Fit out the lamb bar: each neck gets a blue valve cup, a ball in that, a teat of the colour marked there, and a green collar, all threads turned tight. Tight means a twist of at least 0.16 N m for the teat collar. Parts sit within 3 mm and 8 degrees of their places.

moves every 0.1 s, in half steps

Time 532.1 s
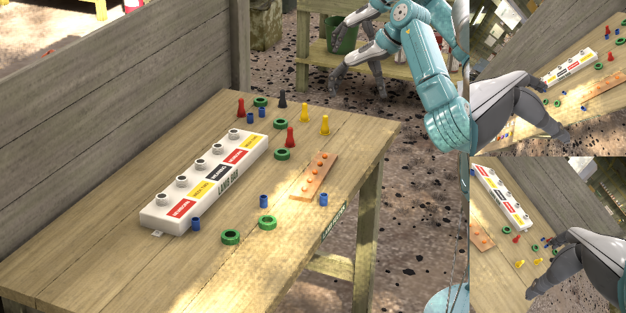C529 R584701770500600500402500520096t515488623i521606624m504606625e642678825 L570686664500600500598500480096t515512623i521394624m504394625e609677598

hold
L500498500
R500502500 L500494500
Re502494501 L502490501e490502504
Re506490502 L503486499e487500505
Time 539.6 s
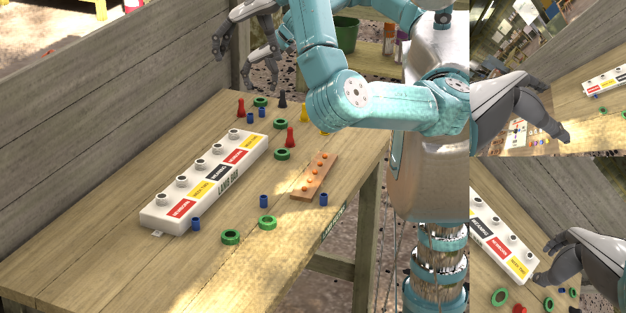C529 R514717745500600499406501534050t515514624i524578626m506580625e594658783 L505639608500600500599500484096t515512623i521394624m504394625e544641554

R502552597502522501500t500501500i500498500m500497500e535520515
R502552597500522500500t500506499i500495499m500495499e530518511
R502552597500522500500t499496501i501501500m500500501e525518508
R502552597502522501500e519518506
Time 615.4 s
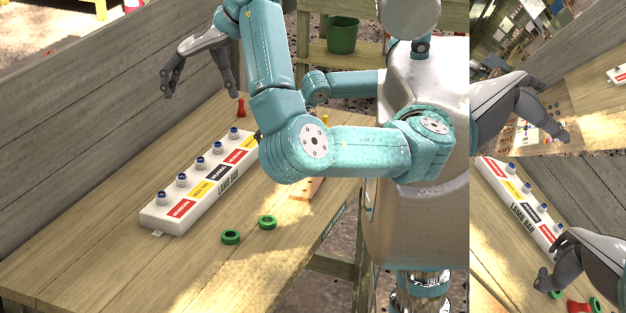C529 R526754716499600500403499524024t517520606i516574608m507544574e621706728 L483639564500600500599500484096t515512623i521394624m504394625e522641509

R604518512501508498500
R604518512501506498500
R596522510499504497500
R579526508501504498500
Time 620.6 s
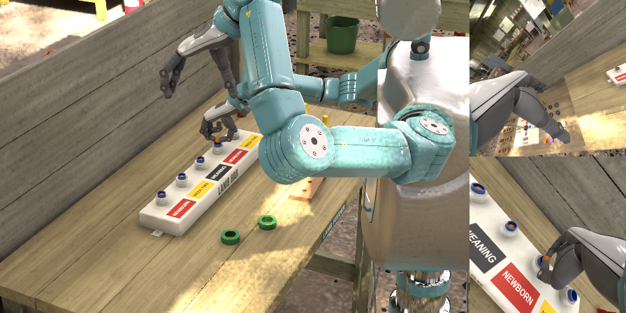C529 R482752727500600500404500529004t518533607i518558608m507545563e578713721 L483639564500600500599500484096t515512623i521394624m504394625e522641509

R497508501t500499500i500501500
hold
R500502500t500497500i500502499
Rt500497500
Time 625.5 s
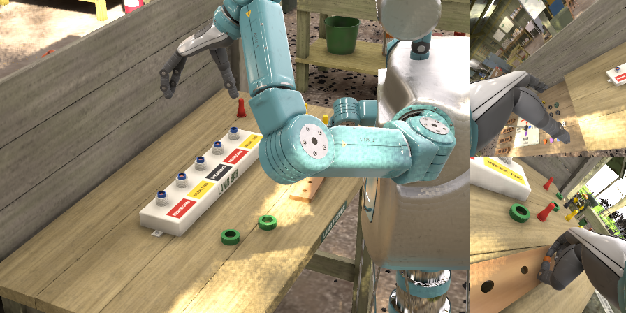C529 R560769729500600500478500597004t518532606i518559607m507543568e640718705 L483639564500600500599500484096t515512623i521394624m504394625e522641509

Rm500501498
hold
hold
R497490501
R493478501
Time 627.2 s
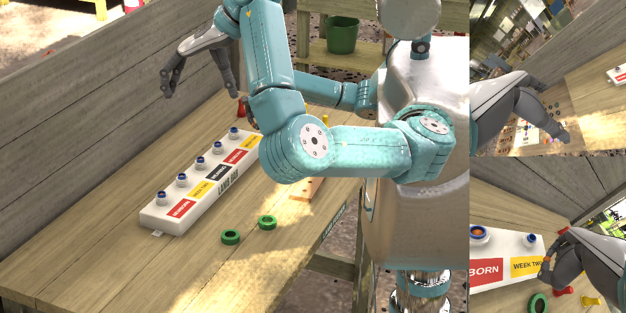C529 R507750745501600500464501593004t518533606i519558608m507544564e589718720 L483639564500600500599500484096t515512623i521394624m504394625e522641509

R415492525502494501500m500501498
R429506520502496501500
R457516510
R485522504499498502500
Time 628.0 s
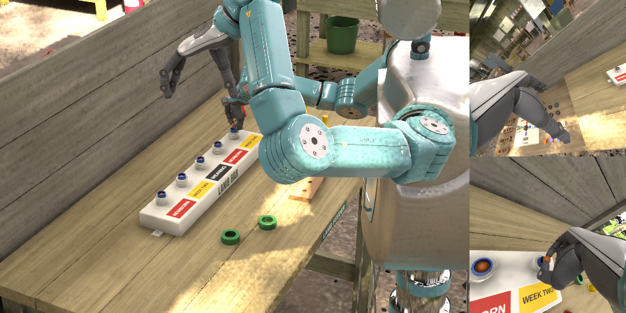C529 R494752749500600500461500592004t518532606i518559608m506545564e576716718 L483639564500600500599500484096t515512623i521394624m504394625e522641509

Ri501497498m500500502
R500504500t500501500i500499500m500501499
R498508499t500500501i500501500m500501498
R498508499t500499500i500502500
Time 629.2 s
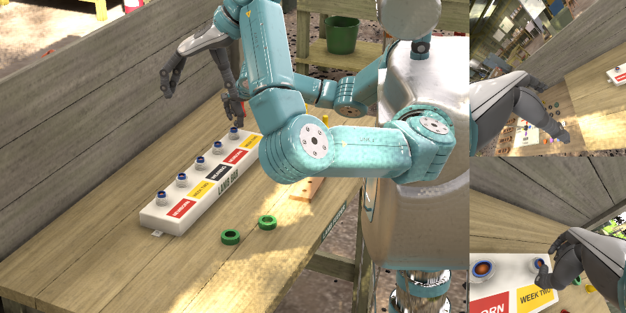C529 R494749749500600500461500592016t517525606i517569607m507543571e575715718 L483639564500600500599500484096t515512623i521394624m504394625e522641509

Ri500499500m500500503
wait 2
Rt500500501i500501502
Rt501494509i500509511m499501511
Rt501481516i501523517m498513533
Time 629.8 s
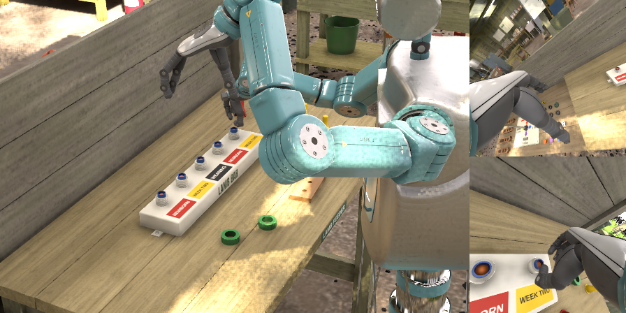C529 R494749749500600500461500592018t517524609i517571612m506543577e575715718 L483639564500600500599500484096t515512623i521394624m504394625e522641509

Rt501471516i504531514m499544548
Rt498470508i506523506m501558538
Rt499481501i506510500m502544516
Rt498491498i503505498m502525501
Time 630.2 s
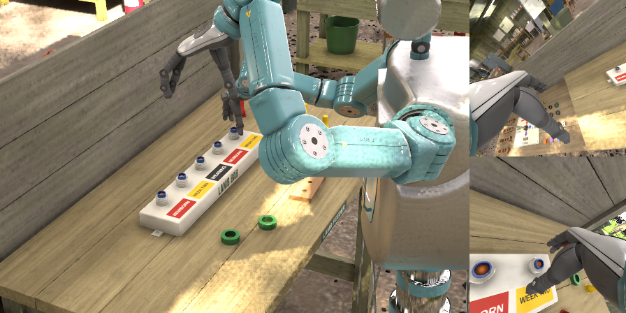C529 R494749749500600500461500592087t517494624i522602625m505590626e575715718 L483639564500600500599500484096t515512623i521394624m504394625e522641509

Rm500511499
Ri501506498
Rt499499500
hold
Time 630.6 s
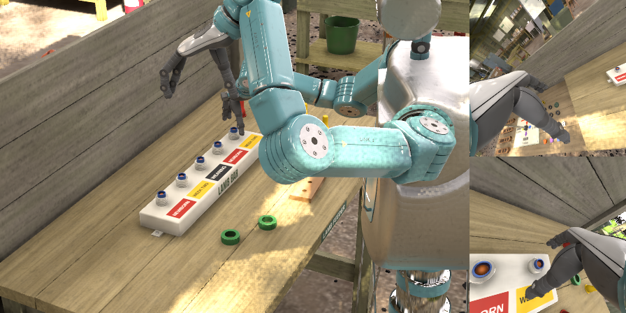C529 R494749749500600500461500592096t516488623i524602625m506606625e575715718 L483639564500600500599500484096t515512623i521394624m504394625e522641509

hold
hold
R506492501t500510501i500496500m500494500
R518484503500504500500t500512501i500490500m500489500
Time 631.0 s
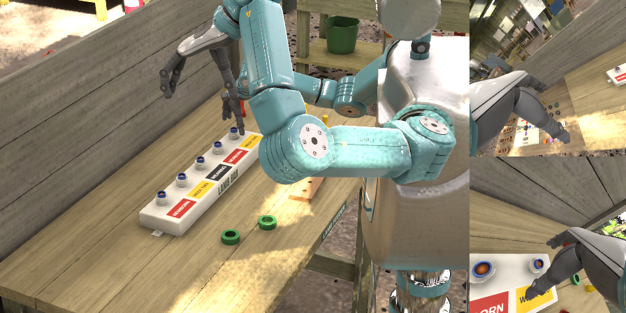C529 R494748749500600500461500592096t515490624i524601626m506605625e576715718 L483639564500600500599500484096t515512623i521394624m504394625e522641509

R542482509500510500500t500511501i500491500m500488500
R566486513500516500500t500511500i500494498m500488500
R587494515500520500500t500513500i500493499m500488500
R597502517500524500500t500512500i500490500m500488500e575506517
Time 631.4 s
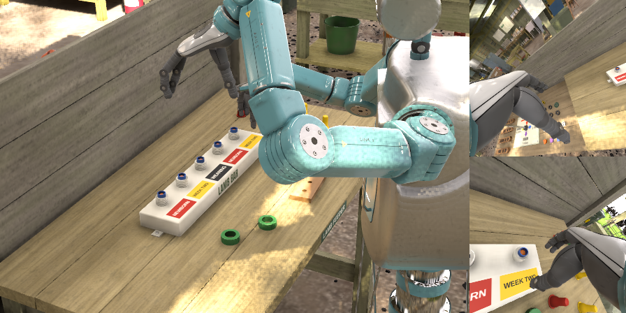C529 R508745751500600500471500596069t515506624i524590625m506589625e586716721 L483639564500600500599500484096t515512623i521394624m504394625e522641509

R601506519500526500500t500512500i500488500m500488500e579504514
R601508519500526500500t500511500i500488500m500488500
R591516517501524498500t500510500i500488500m500489500
R576520515501520498500t500499500i500499500m500499500
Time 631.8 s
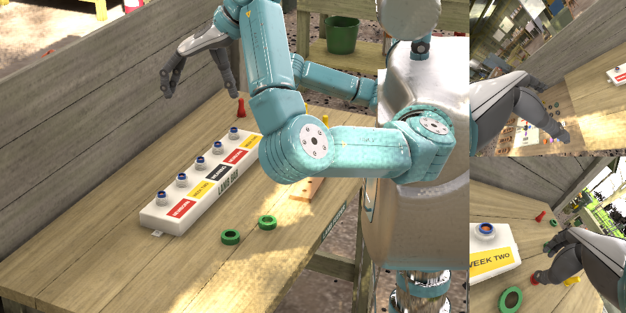C529 R526747755499600500487500599043t515518624i524577625m506576625e602717722 L483639564500600500599500484096t515512623i521394624m504394625e522641509

R551522509499512497500t500504499i500497499m500497499
R526522505t500502500i500497500m501497500
R508514501t500504500
R502506501t500501500i500499500m501500500
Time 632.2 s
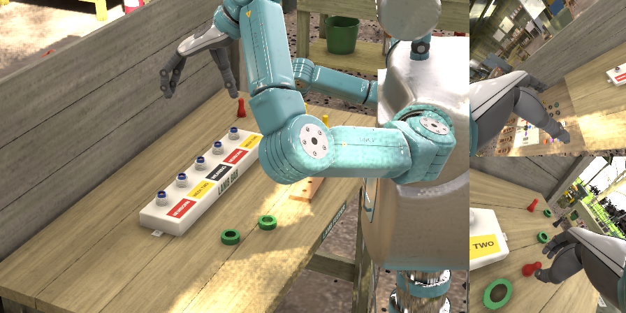C529 R536751756500600500495500600034t515522624i524571625m507571625e608719721 L483639564500600500599500484096t515512623i521394624m504394625e522641509

Rt500506499i500497499m500497499
Rt500501500i500499500m500499500
hold
R498510499t500504501i500494501m500494501
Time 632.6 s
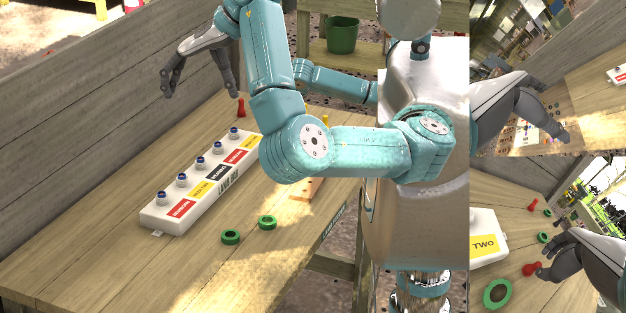C529 R536751756500600500495500600030t515525624i524570625m507569625e608719721 L483639564500600500599500484096t515512623i521394624m504394625e522641509

R498522499t500507500i500492500m500493500
R500532500t500501500i500499500m500499500
R500536500t500501500i500497500m500498500
R500528500t500504500i500495500m500495500
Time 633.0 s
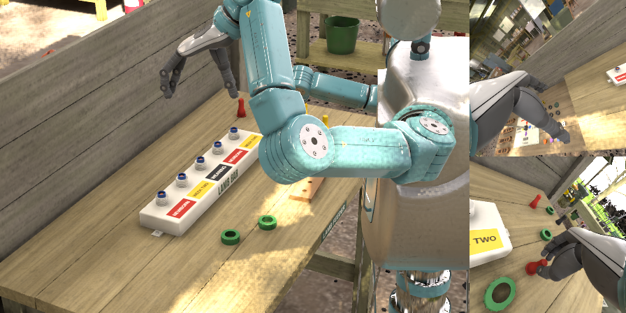C529 R536756756501600500495500600022t515528624i524565626m507565625e609720719 L483639564500600500599500484096t515512623i521394624m504394625e522641509

R500516500t500505500i500494500m500495500
Rt500505500m500496500
Rt500501500m499499500
hold
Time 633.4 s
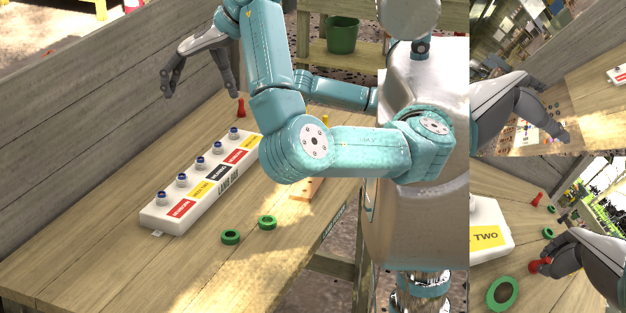C529 R536759756500600500495500600014t516532625i524560626m507560626e609721718 L483639564500600500599500484096t515512623i521394624m504394625e522641509

hold
hold
R500488500t500502499i500498499m500498499
R497472497e498490510
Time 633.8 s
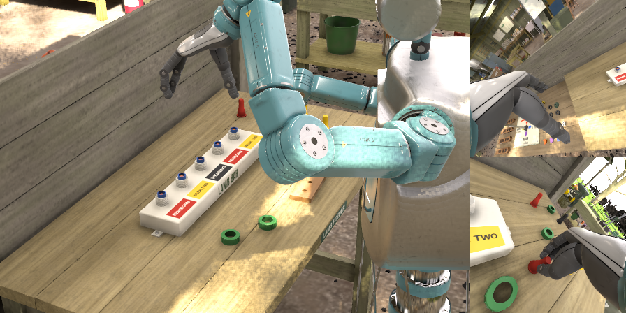C529 R536759756500600500495500600013t516531625i524559626m506560625e609721718 L483639564500600500599500484096t515512623i521394624m504394625e522641509

R485452485500496500500e487488514
R470442468500492500500i500499500e475490513
R453450447500484500500
R438462430500474500500
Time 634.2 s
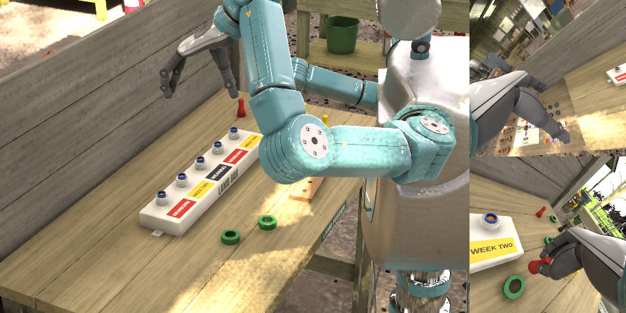C529 R530748750500600500488500599013t516532624i524559625m506560625e604719721 L483639564500600500599500484096t515512623i521394624m504394625e522641509

R431476423500470500500
R430484420500470500500
R428488419498470499500
R428488419498468499500
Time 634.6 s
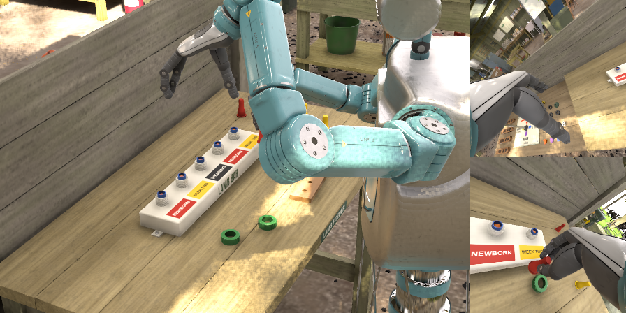C529 R512743730501600500464500593013t516532624i524559625m506560625e591720718 L483639564500600500599500484096t515512623i521394624m504394625e522641509

R427486421499468502500
R427486421499468502500
R428488419499468502500
R430488420500470500500e439494474
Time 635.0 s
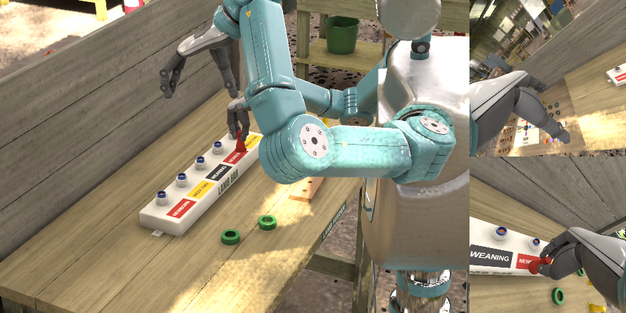C529 R497741713500600500443500582013t516532624i524559625m506560625e578721713 L483639564500600500599500484096t515512623i521394624m504394625e522641509

R430488420500470500500e437490473
R428486419497468501500
R428488419497468501500
R428486419499468502500
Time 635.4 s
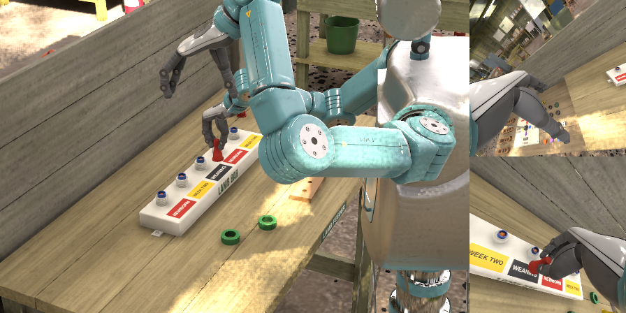C529 R481738696500600500425500566013t516532624i524559625m506560625e564718706 L483639564500600500599500484096t515512623i521394624m504394625e522641509

R430488420500468500500
R430488420500470500500
R429488422499470502500
R428486419499468502500
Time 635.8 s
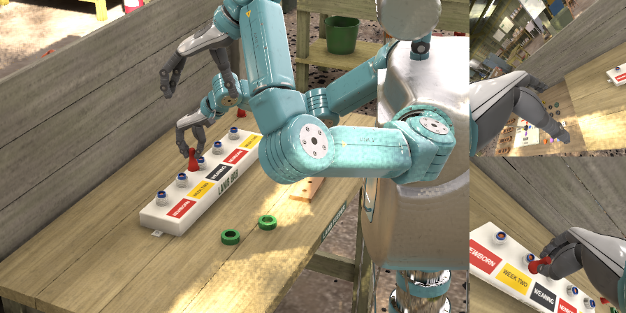C529 R465735679500600500412500548012t516532624i524559625m506560625e551714696 L483639564500600500599500484096t515512623i521394624m504394625e522641509

R428488419499470502500
R429490422499472502500
R437502429499480502500
R445512440499488502500
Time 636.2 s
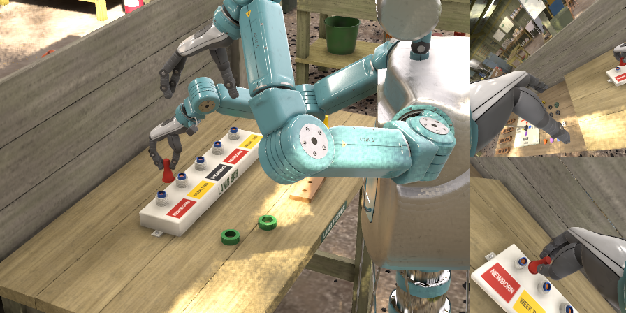C529 R451735663500600500405500531012t516532624i524559625m506560625e540706684 L483639564500600500599500484096t515512623i521394624m504394625e522641509

R468524462
R488526486
R498518499500500500500
hold
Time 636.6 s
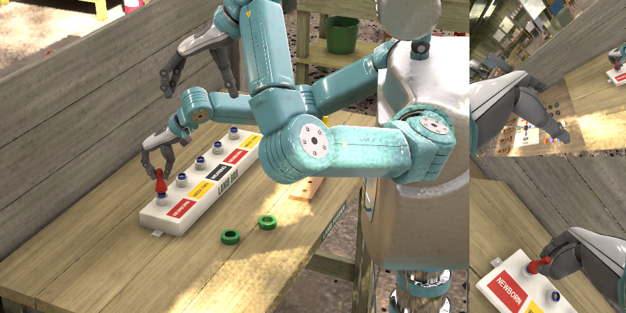C529 R448738660500600501404500530012t516532624i524559625m506560625e538704679 L483639564500600500599500484096t515512623i521394624m504394625e522641509

R500502500
hold
hold
hold
R510504498504500517500
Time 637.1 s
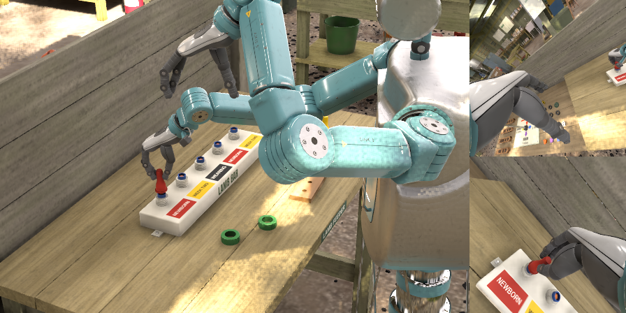C529 R448739660500600500404500530012t516532624i524559625m506560625e538704679 L483639564500600500599500484096t515512623i521394624m504394625e522641509

R520508493509500530500e541550531
R522512494509500530500
R512510497506500522500
R501508498
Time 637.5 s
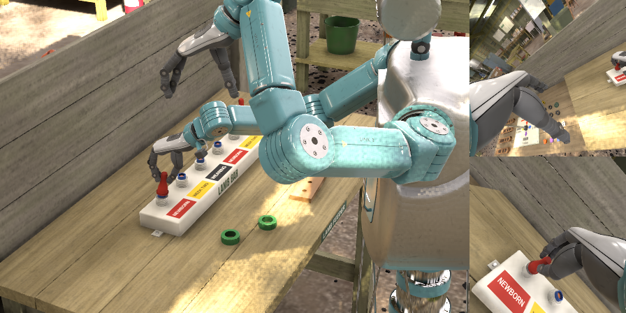C529 R451740659481598506407480529012t516532624i524559625m506560625e546713684 L483639564500600500599500484096t515512623i521394624m504394625e522641509

R493504501500500500500
R487504505496500485500
R485506504491500475500
R488508503492500473500
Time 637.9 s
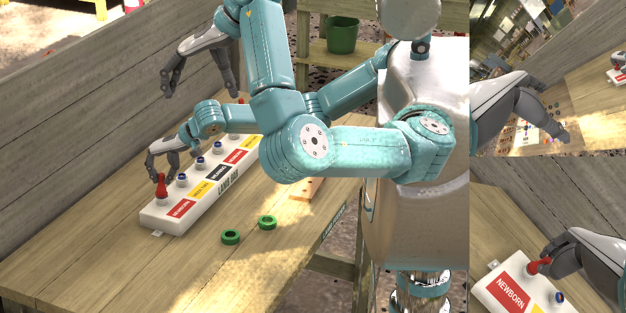C529 R449741659486599504406486529012t516532624i524559625m506560625e542710682 L483639564500600500599500484096t515512623i521394624m504394625e522641509

R491510501494500478500
R495506502497500488500
R499502502498500495500
hold
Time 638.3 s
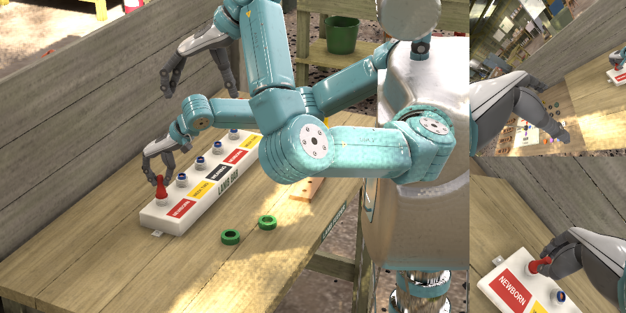C529 R448743660500600500404500530012t515532624i524559625m506559625e539705680 L483639564500600500599500484096t515512623i521394624m504394625e522641509

hold
Rm501500500
R500502500t500501500m500500501
Rt500499500i500501500m500501500
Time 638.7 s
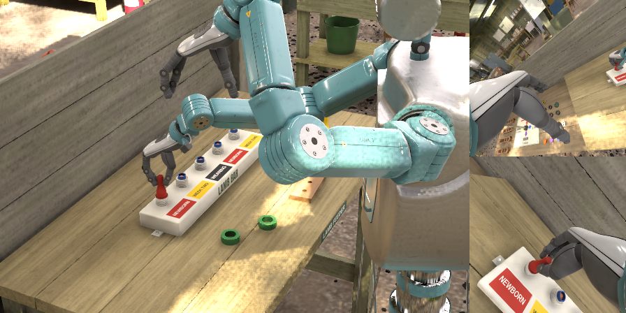C529 R448743660500600500405500530012t515532624i524559625m507560625e539705680 L483639564500600500599500484096t515512623i521394624m504394625e522641509

Rt500498500i500502500m499501500
Rt500497500i500503500m500502499
Rt500497500i500503500m500503500
Rt500493500i500509500m500508500
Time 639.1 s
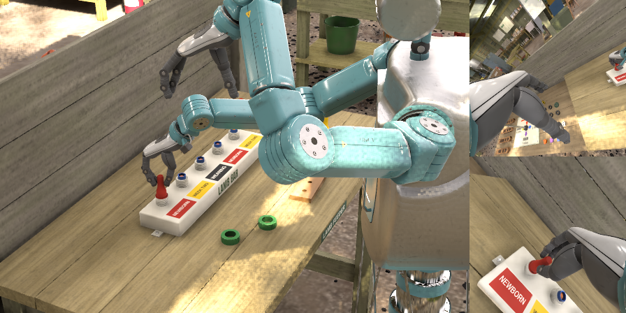C529 R448743660500600500405500530017t515529624i524561625m506561625e539705680 L483639564500600500599500484096t515512623i521394624m504394625e522641509

Ri500509500m500508500
Rt500496500
Rm500503500
R500498500
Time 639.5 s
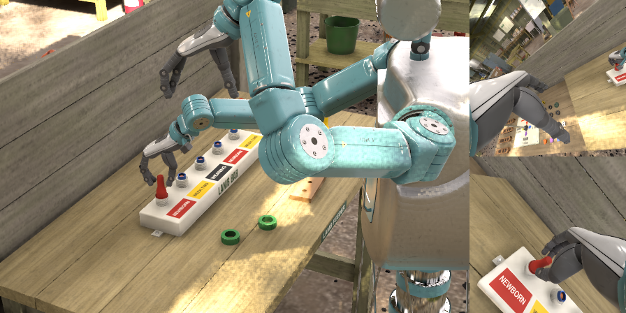C529 R448743660500600500405500530031t515524624i524570625m506570625e539705680 L483639564500600500599500484096t515512623i521394624m504394625e522641509

R500488500
R501474503
R511458511500502500500
R524450525500504500500
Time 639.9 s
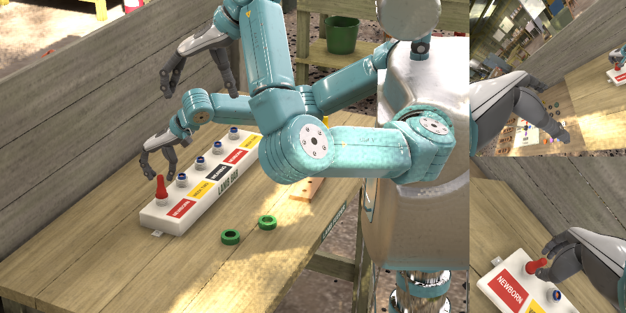C529 R449738660500600500405500530032t515523624i524570625m506570625e539705681 L483639564500600500599500484096t515512623i521394624m504394625e522641509

R547464548500510500500
R566488565500518500500
R574504575501524498500
R576508576501528498500
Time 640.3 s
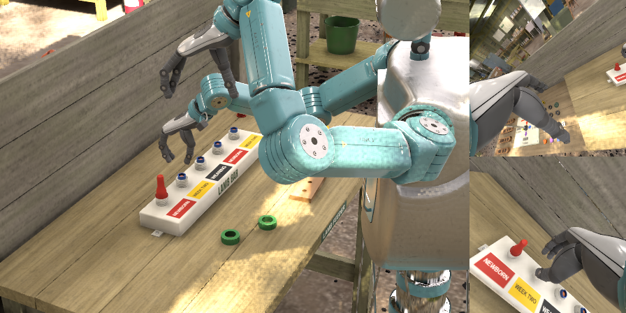C529 R459733671499600500408499539032t515523624i524570625m506570625e546711692 L483639564500600500599500484096t515512623i521394624m504394625e522641509

R576510576500528500500e555528554
R575512578501528498500e558524553
R575512578501530498500e558520548
R576512576501530498500
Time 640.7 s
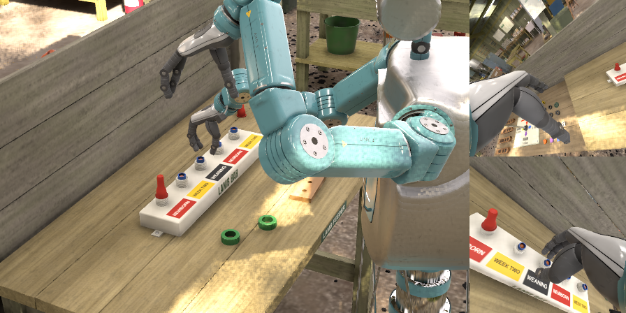C529 R478736689499600500420499560032t515523624i524570625m506570625e559717703 L483639564500600500599500484096t515512623i521394624m504394625e522641509

R574512575501528498500
R574510575498528499500
R574510575498530499500
R574510575501530498500
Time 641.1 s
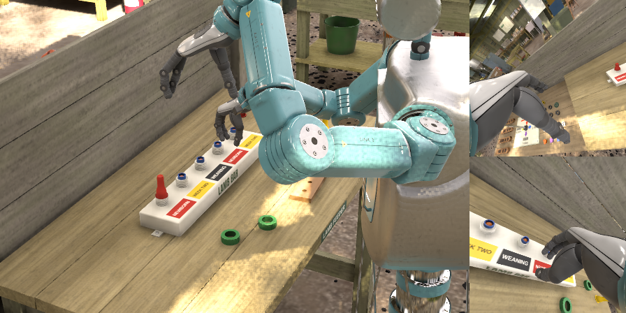C529 R494738705499600499434500575032t515523624i524570625m506570625e573720711 L483639564500600500599500484096t515512623i521394624m504394625e522641509

R574510577501528498500
R575510578501528498500
R574510575501528498500
R574510575501528498500e570490530
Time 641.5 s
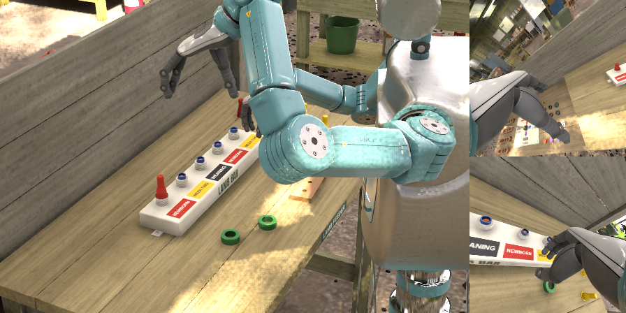C529 R511740722500600500452500588032t515523624i524570625m506570625e588720718 L483639564500600500599500484096t515512623i521394624m504394625e522641509

R574510575500528500500e571488526
R574510575500530500500e568488518
R574510575501530498500
R574510575501528498500
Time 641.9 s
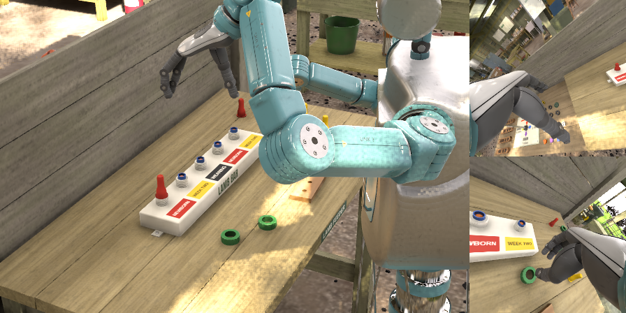C529 R527742738500600499472501596032t515523624i524570625m506570625e603717722 L483639564500600500599500484096t515512623i521394624m504394625e522641509

R574512575503528499500
R574510577503528499500
R574510577500528500500
R574510575500528500500
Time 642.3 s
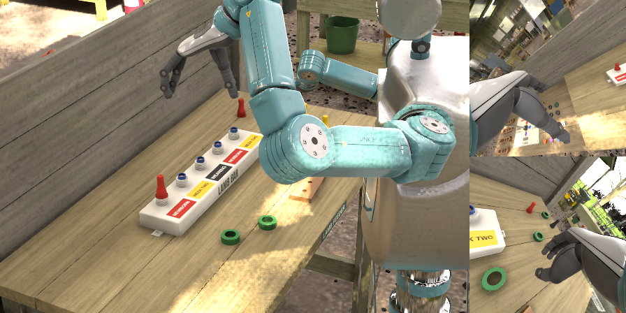C529 R543744754500600499492500600032t515523624i524570625m506570625e615716721 L483639564500600500599500484096t515512623i521394624m504394625e522641509

R575512573501528498500
R573512573501526498500e536492496
R567518568501518498500e536492496
R557522559503510499500e531494494
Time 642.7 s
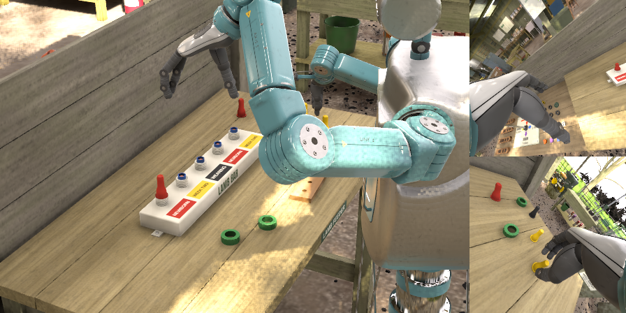C529 R559747770500600499510501600032t515523624i524570625m506570625e623715720 L483639564500600500599500484096t515512623i521394624m504394625e522641509

R538524538502506501500
R520522519
hold
R502504501
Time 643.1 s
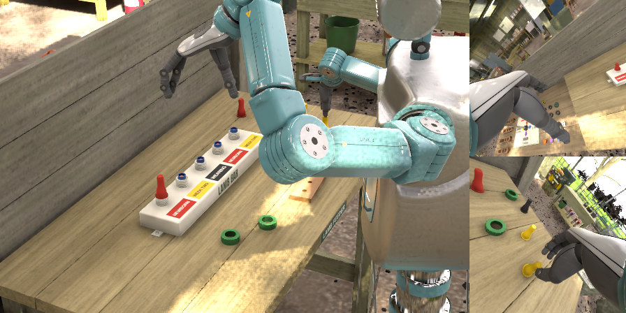C529 R564751775500600500513500599032t515523624i524570625m506570625e627715718 L483639564500600500599500484096t515512623i521394624m504394625e522641509

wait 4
R498500499
hold
hold
hold
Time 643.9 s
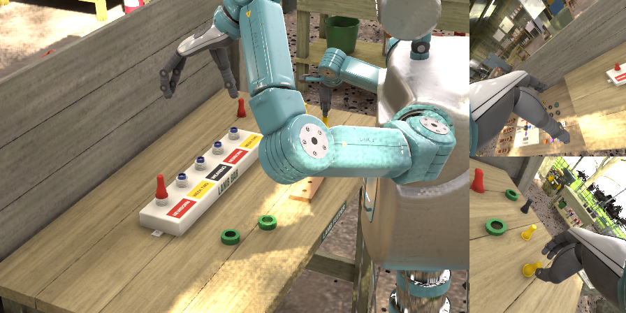C529 R564751775500600500512500599032t515523624i524570625m506570625e626715718 L483639564500600500599500484096t515512623i521394624m504394625e522641509

R500512500t500506500i500494500m500495500
R500524500t500511500i500489500m500490500
R500532500t500501500i500499500m501500500
R499534502t500500501i500499500m501500500
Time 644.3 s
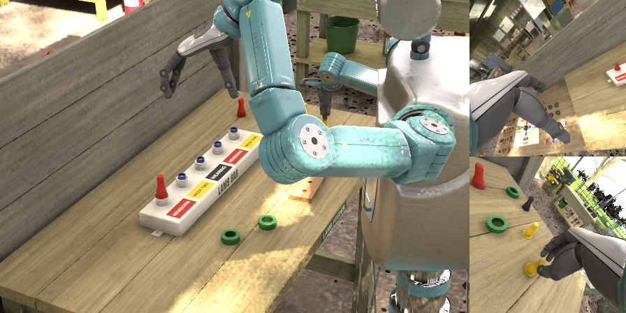C529 R564756775500600500513500599018t515530624i524563626m506564625e626716717 L483639564500600500599500484096t515512623i521394624m504394625e522641509

R499526502t500503500i500496500m500496500
R500516500t500505500i500495500m500496500
R501508498t500505500i500496500m500495500
Rt500502500m499500500
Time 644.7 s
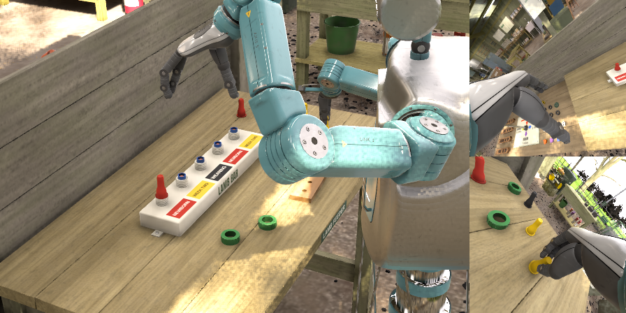C529 R564759775500600500512500599014t515532625i524561626m507562625e626717716 L483639564500600500599500484096t515512623i521394624m504394625e522641509

hold
Rt500501499
Rt500502499i500498499m501498499
Rm501498500
